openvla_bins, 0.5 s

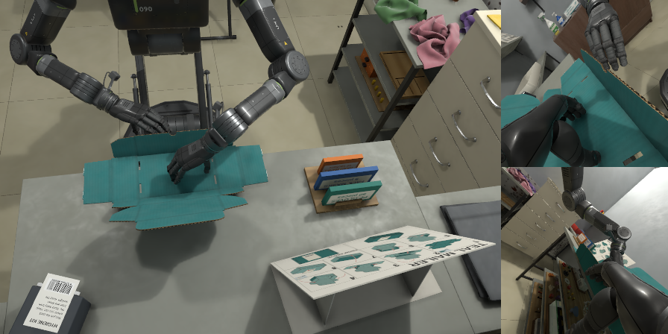R -301 -106 1191, 36 70 61, 89 -7 -45, 96, tips 15 -12 123, 21 106 124, 4 106 125, -13 107 122, -25 98 105. L -172 12 1123, -8 61 79, 98 -9 17, 72, tips 15 -3 125, 20 -90 125, 4 -90 125, -12 -91 122, -28 -93 108. Base. Camera 1800, 9 -51 -86

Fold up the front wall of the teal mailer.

132 137 101 137 90 166 255 128 128 128 128 128 128 128 128 128 128 128 128 127 131 126 128 128 128 128 128 128 150 128 127 128 129 128 128 128 128 128 128 128 128 128 128 128 128 128 128
